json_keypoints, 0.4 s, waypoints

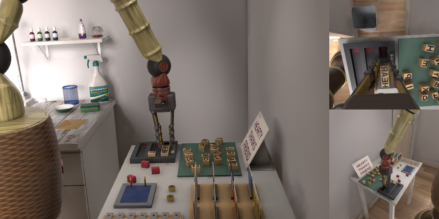R 573 44 43, 2 -1 -100, 92 -39 3, 25. Base. Camera 178 -1300 550, 27 92 -27, 95 -30 -6
{"arm": {"points": [569.8, 44.8, 163.3, 551.9, 52.4, 42.7, 593.7, 34.6, 44.0]}, "base": [0.0, 0.0, 0.000]}

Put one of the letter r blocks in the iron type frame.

{"arm": {"points": [570.2, 44.1, 162.6, 550.3, 52.5, 42.1, 595.4, 33.4, 43.2]}, "base": [0.4, 0.4, 0.000]}
